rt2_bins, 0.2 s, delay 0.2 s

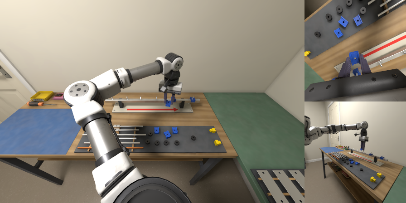R 716 -92 954, -1 -1 -100, 28 96 -1, 26. Base. Head 0 42. Camera 254 0 1368, 74 0 -67, 0 -100 0

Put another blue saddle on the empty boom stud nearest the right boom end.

0 160 146 128 128 128 146 215 128 128 128 128 128
